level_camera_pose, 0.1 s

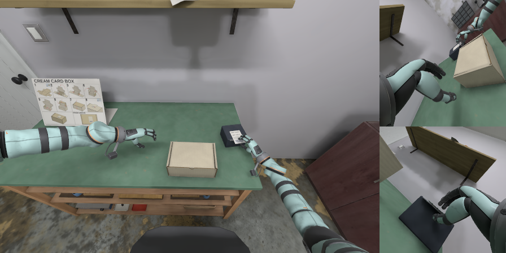R 276 591 463, -41 50 76, -24 -86 44, 23, tips 13 21 104, 18 57 105, 3 57 106. L -186 495 385, 29 94 18, -80 35 -49, 49, tips 12 -9 105, 18 -69 105, 4 -70 105. Base. Head 1 44. Camera 1487, 0 72 70, 100 0 0
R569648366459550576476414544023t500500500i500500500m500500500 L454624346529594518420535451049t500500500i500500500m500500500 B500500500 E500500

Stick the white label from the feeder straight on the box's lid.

R569648366459550576476414544013t500504500i500496500m500494500 L454624346529594518420535451048m500500501
